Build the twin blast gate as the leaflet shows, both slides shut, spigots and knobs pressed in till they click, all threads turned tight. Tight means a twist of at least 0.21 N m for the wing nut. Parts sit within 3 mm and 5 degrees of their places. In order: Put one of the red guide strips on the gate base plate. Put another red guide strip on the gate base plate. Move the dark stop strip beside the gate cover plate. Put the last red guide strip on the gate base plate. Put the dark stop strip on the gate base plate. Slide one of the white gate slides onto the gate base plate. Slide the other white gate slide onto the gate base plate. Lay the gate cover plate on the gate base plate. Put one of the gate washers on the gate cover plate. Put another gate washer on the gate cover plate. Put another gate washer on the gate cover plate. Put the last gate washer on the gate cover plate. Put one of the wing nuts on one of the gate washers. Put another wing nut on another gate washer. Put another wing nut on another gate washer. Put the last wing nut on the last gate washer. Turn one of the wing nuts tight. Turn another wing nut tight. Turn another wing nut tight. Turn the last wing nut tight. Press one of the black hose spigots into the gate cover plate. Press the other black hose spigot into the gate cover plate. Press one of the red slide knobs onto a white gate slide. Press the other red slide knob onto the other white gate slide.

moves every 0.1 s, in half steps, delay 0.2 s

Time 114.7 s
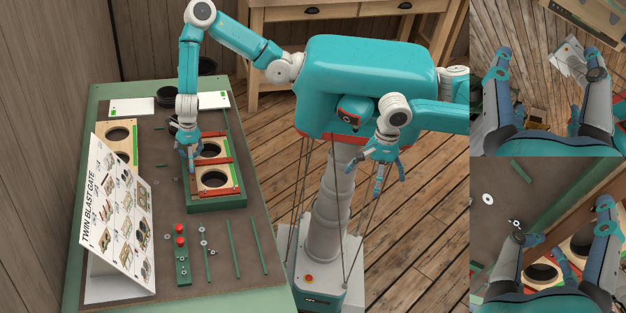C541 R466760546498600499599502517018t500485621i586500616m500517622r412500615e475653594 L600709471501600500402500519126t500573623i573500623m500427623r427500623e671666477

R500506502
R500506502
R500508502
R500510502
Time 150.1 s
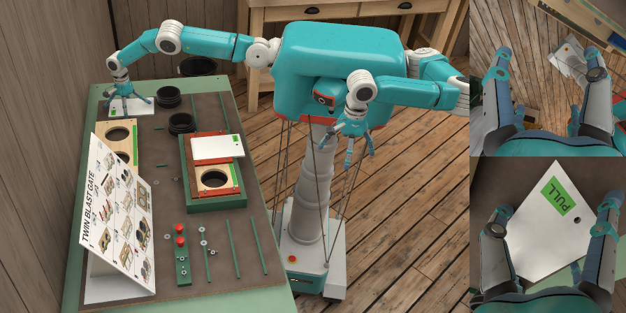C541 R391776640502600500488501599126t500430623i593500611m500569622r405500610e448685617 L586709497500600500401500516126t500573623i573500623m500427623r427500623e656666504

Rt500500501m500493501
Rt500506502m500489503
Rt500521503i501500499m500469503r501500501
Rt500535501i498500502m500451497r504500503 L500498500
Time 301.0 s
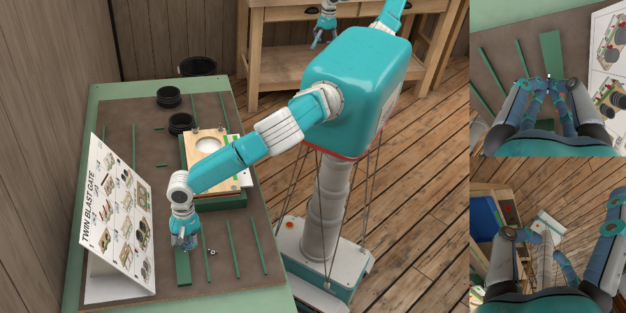C541 R602729699500600500576500435027t500480611i596500608m500521611r405500610e674669706 L471757446502600492428496431003t500508621i507500620m500492623r491500622e529662458

Lt500497498i495500497m500509495r508500495
Lm500510495
Li495500497
Lt500501500i501500500m500504498r503500499
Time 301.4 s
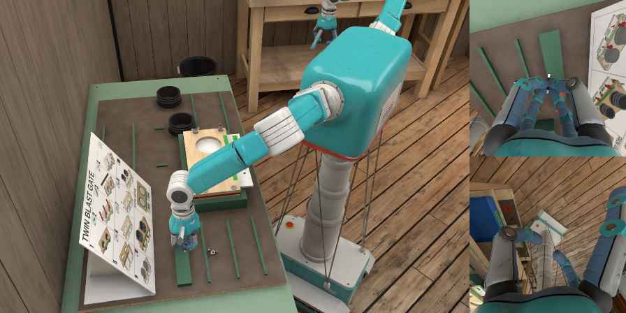C541 R602729699500600500576500435027t500480611i596500608m500521611r405500610e674669706 L471757446502600492428496431003t500509621i508500621m500492623r491500622e529662458

hold
Lt500498499i497500498m500508495r507500496
Li494500497m500510494r508500495
hold
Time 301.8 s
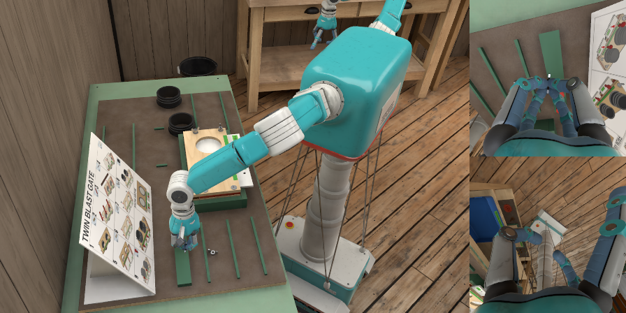C541 R602729699500600500576500435027t500480611i596500608m500521611r405500610e674669706 L471757446502600492428496431004t500509621i508500621m500492623r490500622e529662458

Lm500509495
L500500498498500500500i496500498
L498504494494500500500
L498508492490500500500
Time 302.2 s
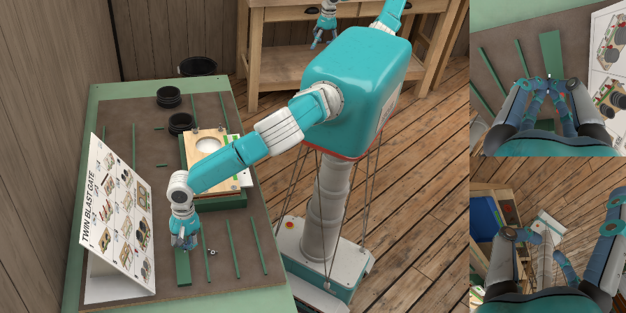C541 R602729699500600500576500435027t500480611i596500608m500521611r405500610e674669706 L471757446502600492428495431002t500508621i507500620m500492622r491500622e529662458

L498508492488500500500
L498508492488500500500
L498508492490500500500
L498508492490500500500
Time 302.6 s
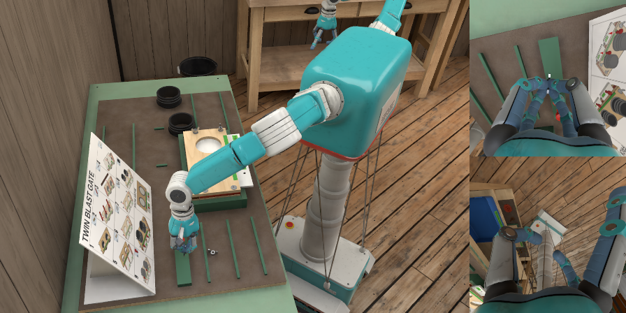C541 R602729699500600500576500435027t500480611i596500608m500521611r405500610e674669706 L471759444502599484428491431002t500508621i507500620m500492622r491500622e528663458

L498508492490502500500
L498510492492502500500
L498510492492500500500
L500508492492500500500
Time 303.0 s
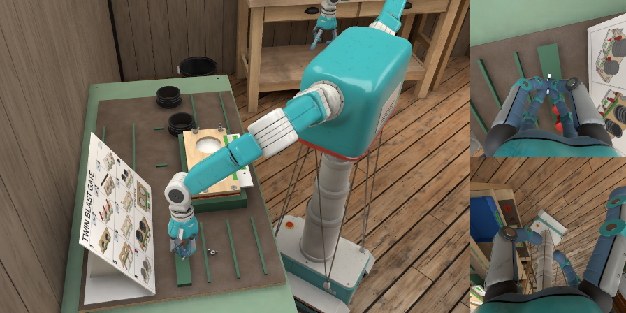C541 R602729699500600500576500435027t500480611i596500608m500521611r405500610e674669706 L470761443502597477427486433002t500508621i507500620m500492622r491500622e526664458

L500508494492500500500
L500510494492500500500
L498510494492500500500
L498510494492500500500
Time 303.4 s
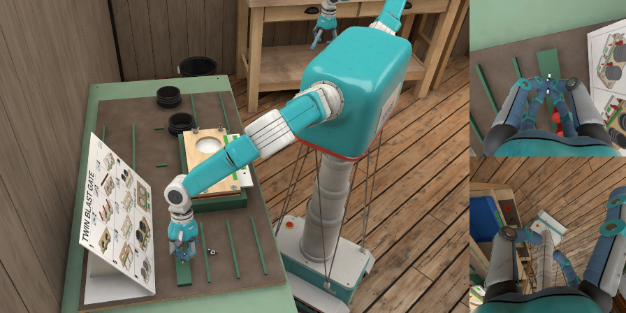C541 R602729699500600500576500435027t500480611i596500608m500521611r405500610e674669706 L470764441502596472427482434002t500508621i507500620m500492622r491500622e524665459

L498510496494500500500
L500512496496500500500
L500512494496500500500
L500510496496500500500
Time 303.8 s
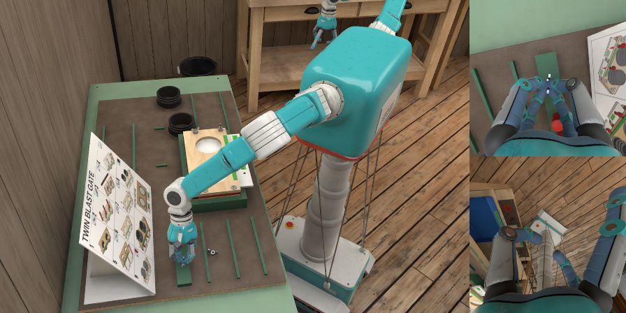C541 R602729699500600500576500435027t500480611i596500608m500521611r405500610e674669706 L470766440502594467427479435002t500508621i507500620m500492622r491500622e522667460

L500510498496500500500
L500512498
L502512498
L502510498
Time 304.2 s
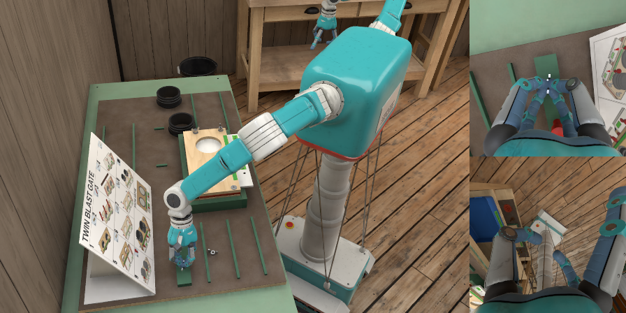C541 R602729699500600500576500435027t500480611i596500608m500521611r405500610e674669706 L469769439503593464427477435002t500508621i507500620m500492622r491500622e520668460

L500506500
L500504500
hold
Lr508500496
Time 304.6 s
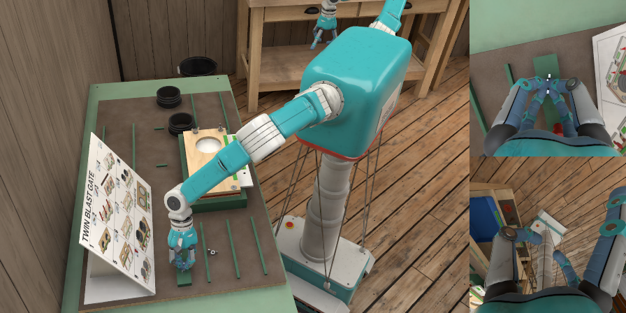C541 R602729699500600500576500435027t500480611i596500608m500521611r405500610e674669706 L469771439503593464427477435002t500508621i507500620m500492622r491500622e519670460

hold
L500498500
hold
hold
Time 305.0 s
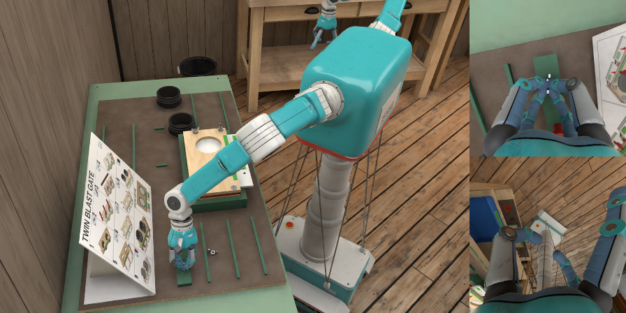C541 R602729699500600500576500435027t500480611i596500608m500521611r405500610e674669706 L469771439502593464427477435002t500508621i507500620m500492622r491500622e519670460

hold
hold
Lt500499499i498500499m500505497r504500498
Lt500499500i499500500m500501500r501500500
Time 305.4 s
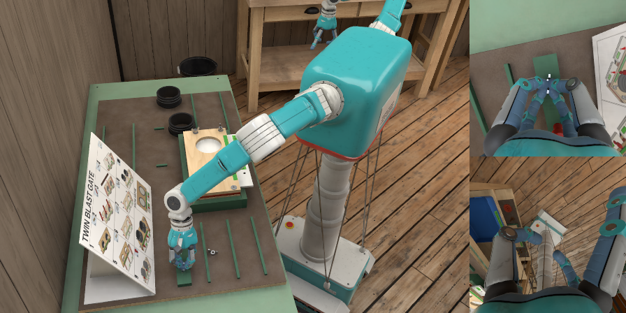C541 R602729699500600500576500435027t500480611i596500608m500521611r405500610e674669706 L469771439503593464427477435002t500508621i507500620m500492622r491500622e519670460

Lt500501500i501500500m500499500r499500500
Lt500503500i503500500m500498500r497500500
Lt500504500i504500500m500497500r496500500
Lt500506501i506500501m500491500r494500500
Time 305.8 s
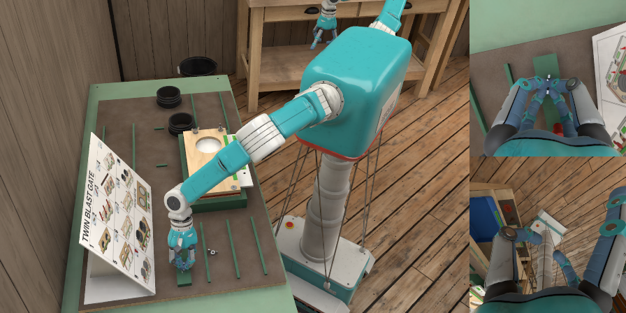C541 R602729699500600500576500435027t500480611i596500608m500521611r405500610e674669706 L469771439503593464427477435005t500509621i508500621m500491623r489500622e519670460

Lt500506502i507500502m500491500r494500501
Lt500505502i506500502m500493500
Lt500504501i505500502
Lr498500500
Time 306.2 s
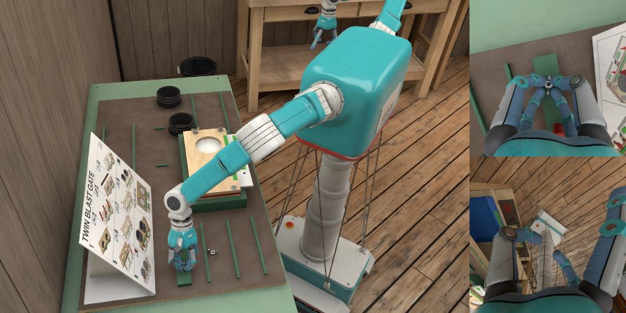C541 R602729699500600500576500435027t500480611i596500608m500521611r405500610e674669706 L469771439503593464427477435019t500515622i514500622m500484623r484500623e519670460

hold
Lr498500500
Li501500500
hold
Lr499500501
L500496498506502500500
L502492496516504500500
L502488494526506498500
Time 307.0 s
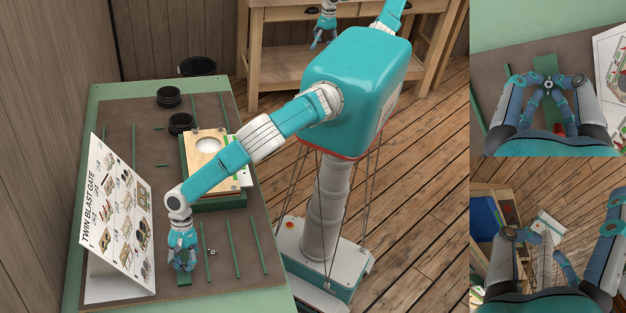C541 R602729699500600500576500435027t500480611i596500608m500521611r405500610e674669706 L469771439503593464427477435024t500518623i518500623m500481623r482500623e519670460

L500486492532506498500
L498488492536506501500
L500494492534508501500
L498496494528508500500
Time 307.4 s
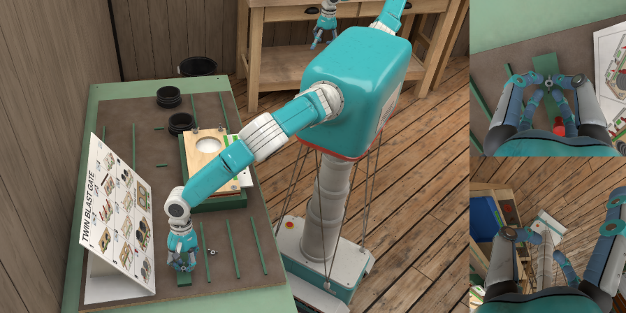C541 R602729699500600500576500435027t500480611i596500608m500521611r405500610e674669706 L469770438502598481425489435024t500518623i518500623m500481623r481500623e521668460

hold
hold
hold
hold
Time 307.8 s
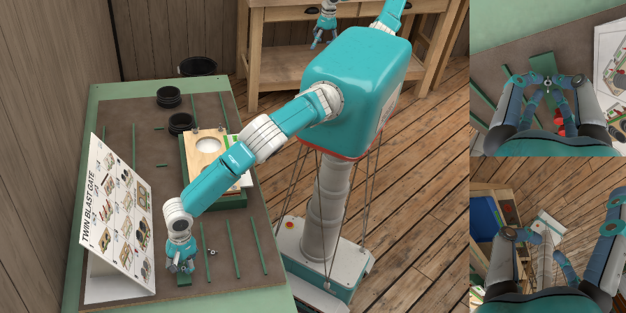C541 R602729699500600500576500436027t500480611i596500608m500521611r405500610e674669706 L469769437501600499422501437024t500518623i519500623m500481623r481500623e520670460

L500502502502500500500
L502506504
L502508504
L500508502
L500508500
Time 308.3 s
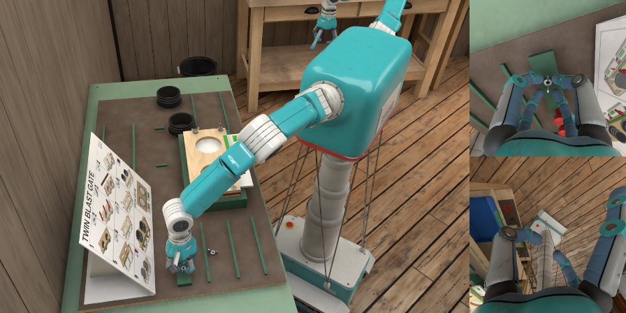C541 R602729699500600500576500435027t500480611i596500608m500521611r405500610e674669706 L469770438501600500422501437024t500518623i519500623m500481623r481500623e520670460

L500506500
hold
hold
hold
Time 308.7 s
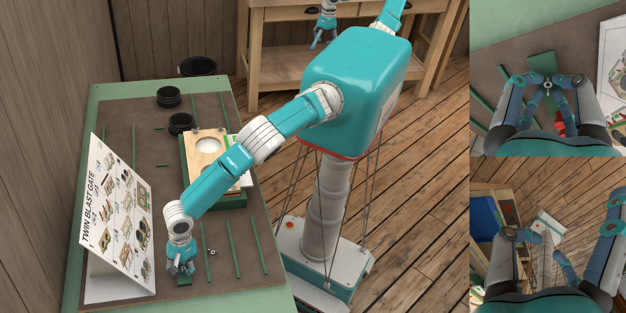C541 R602729699500600500576500435027t500480611i596500608m500521611r405500610e674669706 L469772438501600500422501437024t500518623i519500623m500481623r481500623e519671460

Lt500495500i495500500m500505500r506500500
hold
Li495500500r506500499
Lt500495500i495500500m500505500r506500499
Lt500495500i495500500m500505500r506500500
